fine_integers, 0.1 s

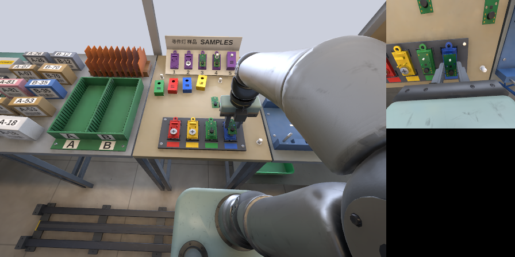R 321 32 55, 0 0 -100, 3 -100 0, 29. Camera 2 153 513, 54 3 -84, 5 -100 0
32075,3187,5486,31392,473,-19,2919

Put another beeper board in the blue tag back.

32065,3191,5397,31378,472,13,2526
